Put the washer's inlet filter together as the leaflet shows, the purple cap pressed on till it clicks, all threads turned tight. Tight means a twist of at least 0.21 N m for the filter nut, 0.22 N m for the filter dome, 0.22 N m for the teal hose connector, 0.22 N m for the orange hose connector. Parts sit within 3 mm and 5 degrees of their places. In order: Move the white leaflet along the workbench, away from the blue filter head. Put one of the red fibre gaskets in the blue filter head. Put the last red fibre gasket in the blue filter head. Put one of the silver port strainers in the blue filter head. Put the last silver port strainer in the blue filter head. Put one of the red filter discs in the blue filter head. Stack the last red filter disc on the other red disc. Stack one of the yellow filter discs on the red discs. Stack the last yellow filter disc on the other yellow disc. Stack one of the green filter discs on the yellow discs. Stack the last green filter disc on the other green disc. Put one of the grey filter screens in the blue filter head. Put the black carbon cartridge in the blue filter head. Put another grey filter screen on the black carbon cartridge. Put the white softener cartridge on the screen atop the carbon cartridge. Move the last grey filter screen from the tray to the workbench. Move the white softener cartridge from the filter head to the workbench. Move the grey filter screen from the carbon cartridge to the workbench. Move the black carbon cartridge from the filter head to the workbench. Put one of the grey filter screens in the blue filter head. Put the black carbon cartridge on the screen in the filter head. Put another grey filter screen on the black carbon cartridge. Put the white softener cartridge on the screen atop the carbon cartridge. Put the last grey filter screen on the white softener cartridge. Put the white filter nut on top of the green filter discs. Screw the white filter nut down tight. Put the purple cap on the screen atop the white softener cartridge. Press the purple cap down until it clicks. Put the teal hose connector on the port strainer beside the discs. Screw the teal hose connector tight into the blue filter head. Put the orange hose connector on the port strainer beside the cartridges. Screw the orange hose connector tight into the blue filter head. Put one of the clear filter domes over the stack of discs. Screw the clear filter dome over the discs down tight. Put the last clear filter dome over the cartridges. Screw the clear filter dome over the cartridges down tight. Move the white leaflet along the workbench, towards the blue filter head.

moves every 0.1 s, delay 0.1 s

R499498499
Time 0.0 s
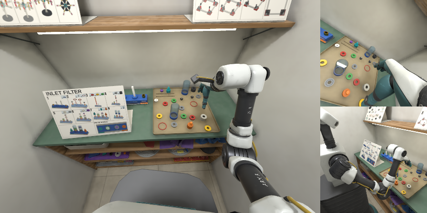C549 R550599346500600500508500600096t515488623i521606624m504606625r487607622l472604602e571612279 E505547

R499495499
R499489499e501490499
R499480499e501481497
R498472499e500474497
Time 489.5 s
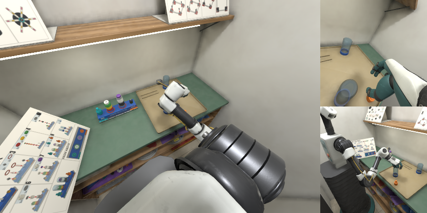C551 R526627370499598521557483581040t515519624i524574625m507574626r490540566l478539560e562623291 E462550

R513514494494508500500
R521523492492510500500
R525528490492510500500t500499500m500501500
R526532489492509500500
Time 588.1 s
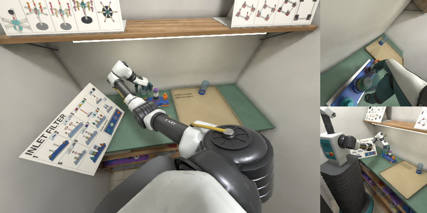C551 R468632389500600500595500532070t514504624i524589626m506589626r490541561l479540556e484596312 E462550

R505468499504501501500r500498503l500499504
R520467502510502501500r500500502l500500502
R538477506514502501500r500500501
R552488510514502501500
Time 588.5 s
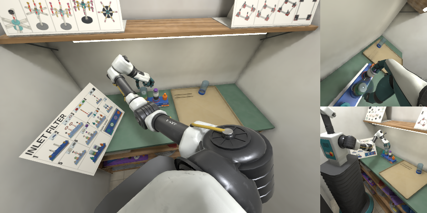C551 R473622391499600509595498530068t515505624i524589626m506589626r490540565l478539559e485597312 E462550

R558493513513502501500
R560496514510501501500
R560498514509501501500
R559499513507501501500
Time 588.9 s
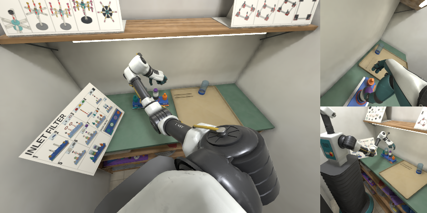C551 R495620397497597525596496528068t515505624i524589626m506589626r490540566l478539560e500609312 E462550

R559500513506502501500
R559501514505502501500
R559502514505501501500
R559503514504501501500
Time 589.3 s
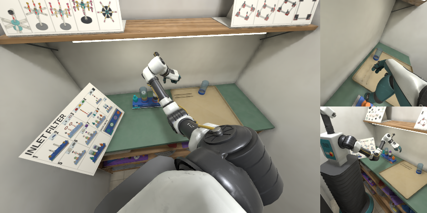C551 R521621405496594533597496526068t515505624i524589626m506589626r490540566l478539560e527614316 E462550

R559503514504501501500
R560503515503502501500
R559503514
R559504514501501500500
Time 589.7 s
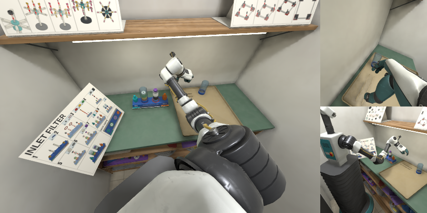C551 R544623411495593537597496524068t515505624i524589626m506589626r490540566l478539560e549610317 E462550

R560505514501501501500
R560505515501502501500
R559505515500502501500
R558506515499502501500
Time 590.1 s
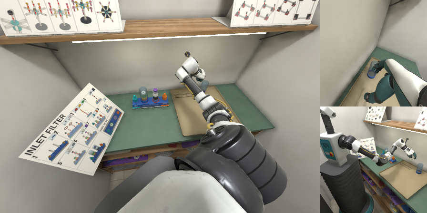C551 R565625417494593537597497522068t515505624i524589626m506589626r490540566l478539560e562603317 E462550

R557508514497502501500
R549509513495502501500
R539509510494502500500
R521506505496501500500
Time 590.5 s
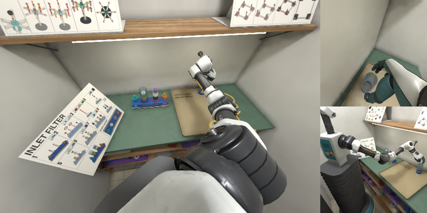C551 R588630424493595532598500519068t515505624i524589626m506589626r490540566l478539560e565594322 E462550

R507503501
hold
hold
hold
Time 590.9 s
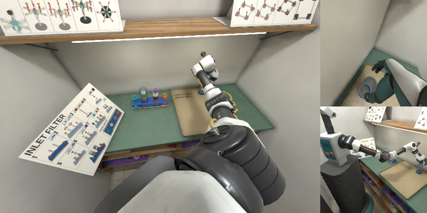C551 R590631424493595530598501519068t515505624i524589626m506589626r490540566l478539560e563594323 E462550

hold
R499498498
R498497498
hold
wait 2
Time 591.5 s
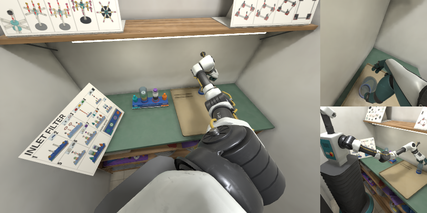C551 R589631424494595530598500519068t515505624i524589626m506589626r490540566l478539560e563594323 E462550

R499509497
R499520497
R499525497
R499521498
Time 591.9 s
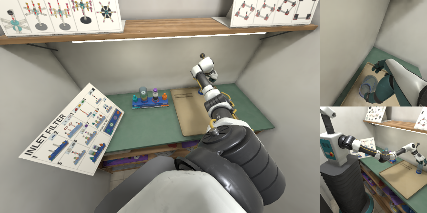C551 R589635424494595530598500519068t515505624i524589626m506589626r490540566l478539560e562595323 E462550

R500516498
R500512498
R499506498
R499501498
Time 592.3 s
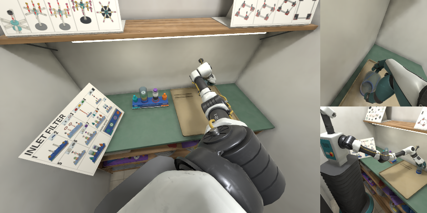C551 R589643424493595530598501519068t515505624i524589626m506589626r490540566l478539560e559597323 E462550

hold
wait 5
R500497497
hold
hold
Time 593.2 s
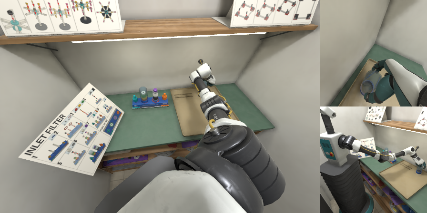C551 R589643424494595530598500519068t515505624i524589626m506589626r490540566l478539560e559597323 E462550

hold
Rt500505500i499496500m500495500
hold
Rt500505500i500496500m500495500
Rt500505500i500496500m500495500
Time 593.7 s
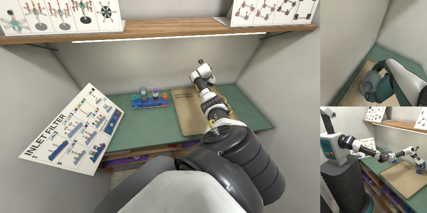C551 R590643424494595530598500519060t515509624i523585626m506584626r490540566l478539560e559597323 E462550

Ri500496500m500495500
Rt500504500i500496500m500494500
Rt500499500i500496500m500499500
Ri500495500
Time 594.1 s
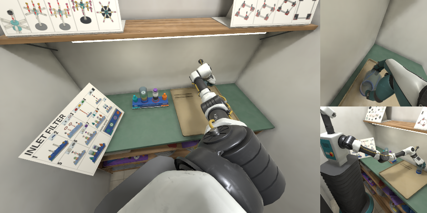C551 R590643424494595530598500519053t515512624i524581626m506580626r490540566l478539560e559597323 E462550

Ri500495500m500500499
Rt501506500i500499500m500496499
Rt501512499i500498499m500494499r500500498l501500498
Rt501516499i499496499m500493499r500500497
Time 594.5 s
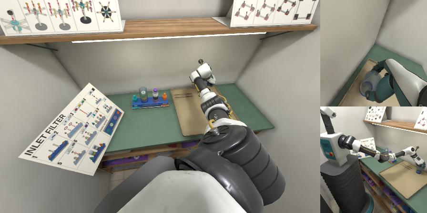C551 R590643424494595530598500519052t515512624i524579626m506579625r490540565l479539559e559597323 E462550

R499497498t501514499i499494499l501500497
R499489496500501500500i499493499m500492498r500500497
R498480493500503500500r500500497l501500498
R492476484500504500500l500500498
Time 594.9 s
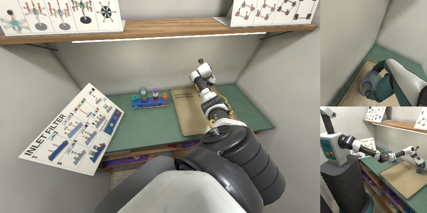C551 R589642424494595530598500518050t515513625i523578625m506579625r490540562l479539556e560597322 E462550

R484478475500504500500t500514498r500500497l500500498
R474479469500500500500
R465479468500494500500r500501497l500501498
R457480468500489500500
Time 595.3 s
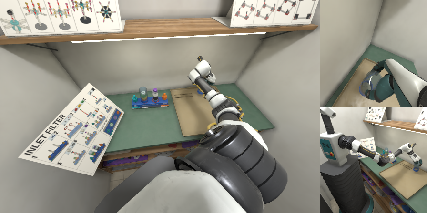C551 R582634415495595531599500516050t515513624i523578625m506579625r490540559l479539554e571597316 E462550

R451480471499485500500
R447480474499483501500r500501499l500501498
R444479478499482501500
R443478481499482501500
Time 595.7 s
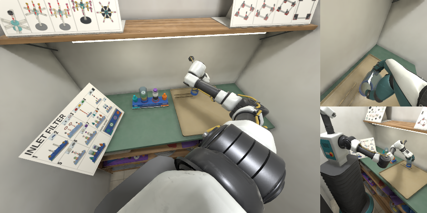C551 R563626404490595530594499535050t515513624i523578625m506579625r490541557l478541552e585588310 E462550

R443478485499482501500r499501499
R442477487499481500500
R442477489499481500500
R442477491500481500500
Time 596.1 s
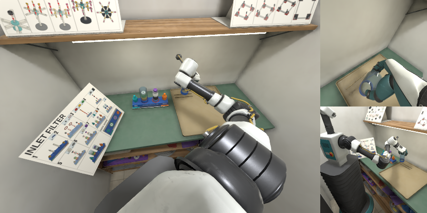C551 R538617397482595524580500560050t515513624i523578625m506579625r490542556l478541551e576599311 E462550

R443477492500482500500
R442477493500482500500
R442477494500482500500
R441478494500481500500
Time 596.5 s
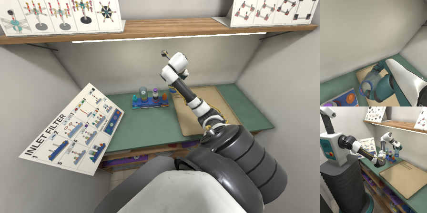C551 R516609394476595519563500577050t515513624i523578625m506579625r490542556l478541551e551612314 E462550

R441479495500480500500
R444481497500479500500
R452486498501480501500
R464491499501484501500
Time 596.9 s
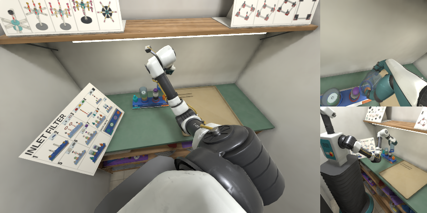C551 R495602393472595512540500592050t515513624i523578625m506579625r490542556l478541551e527614316 E462550

R481495499500491500500
hold
hold
R500498498
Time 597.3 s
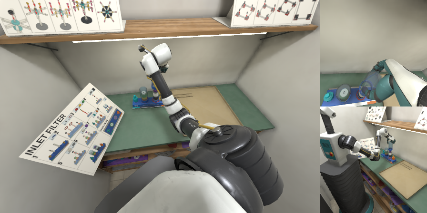C551 R490601393471595509532500595050t515513624i523578625m506579625r490542556l478541551e523613316 E462550

hold
hold
R500500497
R500503496
R500505496
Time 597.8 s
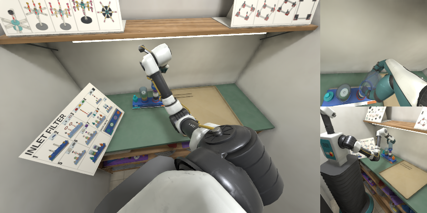C551 R490602392471595510533500595050t515513624i523578625m506579625r490542556l478541551e524614315 E462550

R500506498
R500509499
R500513499
R500519498
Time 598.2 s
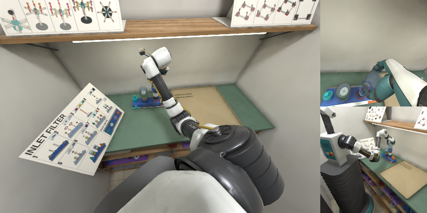C551 R490606392471595510533500595050t515513624i523578625m506579625r490542556l478541551e525616313 E462550

R500524498
R500529498
R499531498
R499531498
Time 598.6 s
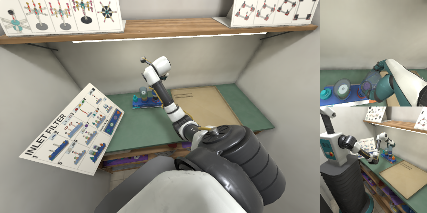C551 R490618392471595509533501595050t515513624i523578625m506579625r490542556l478541551e528620308 E462550

R500529499
R500525499
R500520499t499514498i500495500r500501499l500501500
R500514498
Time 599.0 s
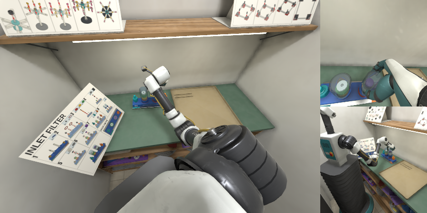C551 R490628392471595509533501595050t515513624i523578625m506579625r490542556l478541551e530623304 E462550

R500510498
R500505498
hold
hold
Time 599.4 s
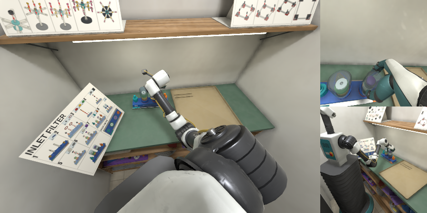C551 R490631392471595510533500595050t514514624i524578625m507579625r490543556l478542551e531624302 E462550

R500500499500500500500t500510499i500496500m500493499
Rt500503500i500499500m500498500
Rt500499500i500501500m500501500
Rt500497500i500503500m500503500
Rt500496500i500505500m500505500
Rt500494500i500508500m500507500r500498504l501498503
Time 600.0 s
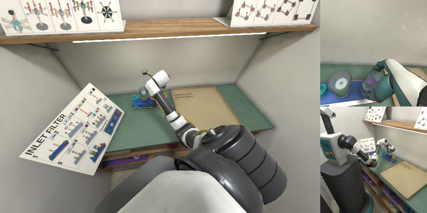C551 R490632392471595510533500595055t514511624i524580626m507582625r490543556l478542551e531624302 E462550

Rt500496500i499506500m500504500r500499504l501497504
Rt500499500i499503500r500498507l500499504
Rl500499502
R499498498500499500500m499500500r500500504l500500502
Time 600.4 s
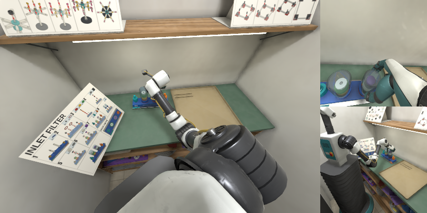C551 R490632392471595510533500595065t514507624i524587626m507587625r490541560l478540554e531624302 E462550

R499498499500498499500r500500502
R499497500499498495500t501500500r500500502l501500502
R498495501497498489500
R496494500496497486500r500500502l500500502
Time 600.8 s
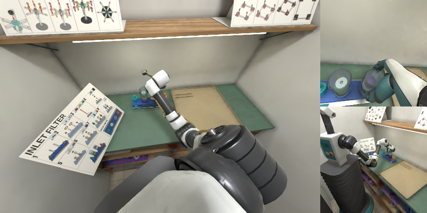C551 R490632392473596509531500595065t515507624i524587626m506587625r490541564l478540557e530624302 E462550

R495495500495497485500l500500502
R495495500495497485500
R496495500496494486500
R498496500498476491500
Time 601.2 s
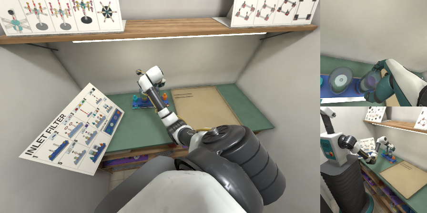C551 R489630392494600501526500596065t515507624i524587626m506587625r490541566l478539559e517621306 E462550

R500498499500456496500
R502498499501443499500
R501498498501441501500
R500497498500441501500
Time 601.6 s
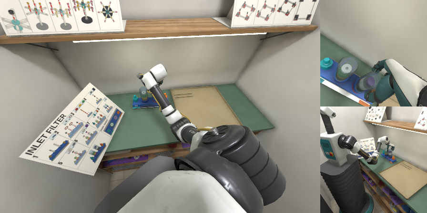C551 R490630393501600500470501595065t515507624i523587626m506587625r490541566l478539559e534619309 E462550

R498497498500441501500
R498497498500441501500
R499497498499443502500
R499496498499458502500
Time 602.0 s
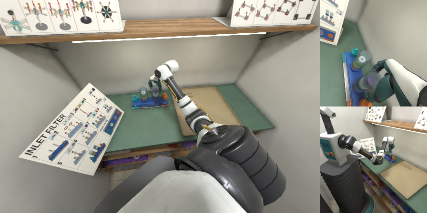C551 R489630392502600500411502545065t515507624i523587626m506587625r490541566l478539559e544609319 E462550

R499496499500479502500
hold
R500497498500499501500
hold
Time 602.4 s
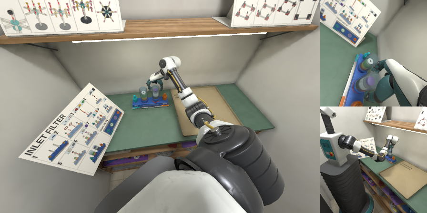C551 R489630392500600500402500519065t515507624i523587626m506587625r490541566l478539559e543606321 E462550

R500498498
Rt500505500i500496500m500495500
hold
Rt500505500i500496500m500495500
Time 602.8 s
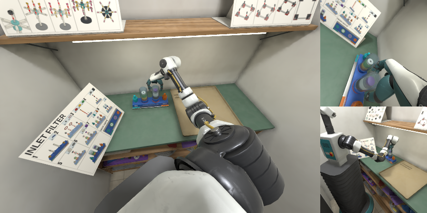C551 R489630392500600500402500518063t515508624i523586626m506585625r490541566l478539559e543606321 E462550

Rt500504500i500496500m500495500
Rt500504500i500495500m500495500
Rt500499500i500495500m501500500
Rt500501500i500499500m500499500
Rt500507500i500498500m500496499r500500498l501500499
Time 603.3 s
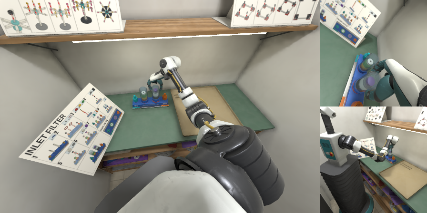C551 R489630392500600500402500519054t515512624i524580626m506580626r490541566l478539559e543606321 E462550

Rt501513499i500496500m500494499r500500497l501500497
Rt501514498i500494499m500493498
R500499499500506500500t501514498i499493499m500492498r500500497l501500498
R500499499500525499500r500500497l501500498
R500498498500544499500i499493499l500500498
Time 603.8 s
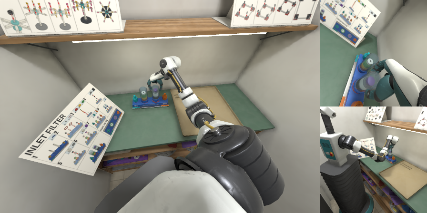C551 R489630392500600500402500521051t515514624i524580625m506579625r490540563l479540556e543607321 E462550

R500498498501555499500r500500497l500500498
R500498499501558500500
R500498499500559500500r500501497l500501498
R500498499500559500500
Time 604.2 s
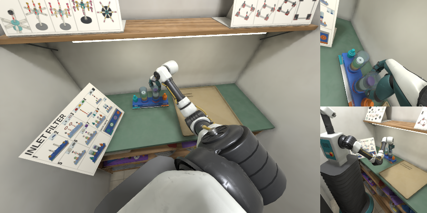C551 R489630392500600500435500576051t516514624i524580625m506579625r490540560l479540554e541616312 E462550

R499498499500560499500
R499498499500561499500r500501498l500501498
R499498499500562498500
R500498499500562498500
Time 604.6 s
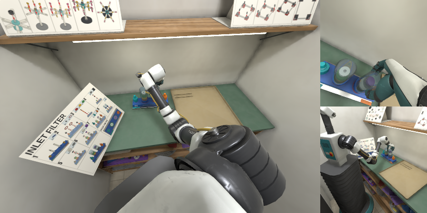C551 R489630393499600499511501599051t516513624i524579625m506579625r490541558l478541552e520621306 E462550

R500498499500562499500r500501499
R500498499500560499500
R500497499500542499500
R500497499499521499500
